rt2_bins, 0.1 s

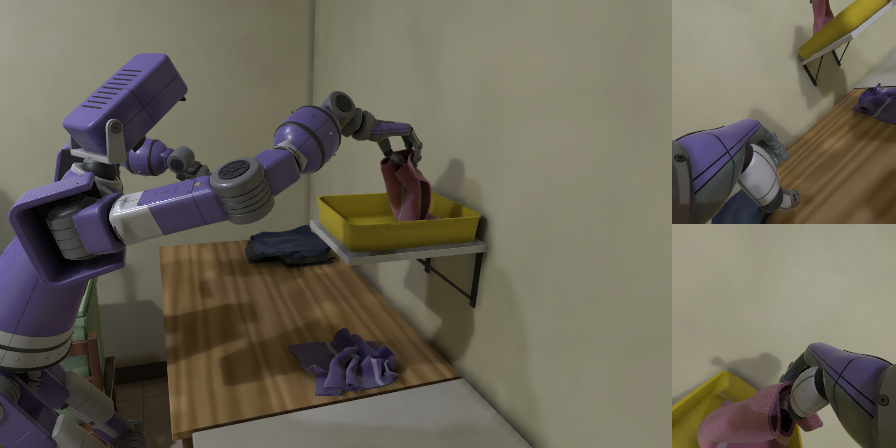R 750 -160 527, 51 -1 -86, 86 0 51, 0, tips 13 44 122, 21 59 126, 4 60 127, -12 52 122. L 428 350 282, 26 -6 -96, -93 24 -26, 42, tips 15 -18 124, 21 -76 125, 4 -76 125, -13 -77 122. Base. Camera 184 -1165 731, 35 89 -30, 93 -36 4

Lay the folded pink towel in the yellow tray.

0 127 128 127 128 130 128 255 128 128 128 128 128 128 128 128 128 128 128 128 128 128 128 128 128 128 142 128 128 128 128 128 128 128 128 128 128 128 128 128 128 128
